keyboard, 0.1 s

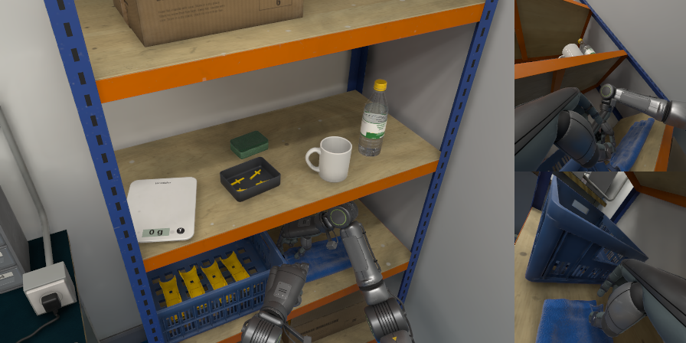R 88 1099 973, -17 98 6, -96 -18 22, 19, tips 17 30 148, 18 83 151, 8 52 87, -11 48 78, -25 46 70. L 104 969 756, 28 70 66, -28 71 -64, 25, tips 18 -26 148, 18 -86 149, 7 -52 89, -12 -48 79, -25 -46 71. Camera 1682, -1 62 79, 100 2 0

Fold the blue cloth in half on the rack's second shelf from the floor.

R> d1 r2 w1 e1 z11 L> x1
